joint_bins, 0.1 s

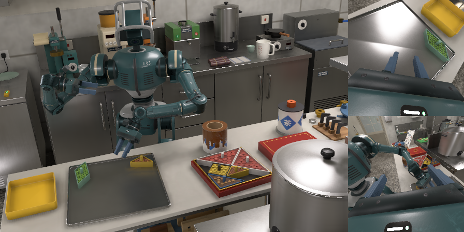R joints 55 43 -18 97 -51 87 -49, 431 -154 385, -13 96 -24, 98 16 10, 110. L joints 69 22 -80 95 -141 56 44, 567 -40 113, 60 -42 -68, -58 -82 -1, 40. Torso joints 425. Base. Camera 2067 320 1008, -90 -6 -43, -4 100 -6

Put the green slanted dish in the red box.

128 128 128 128 128 128 128 255 131 114 126 114 134 124 121 94 128 128 128 128
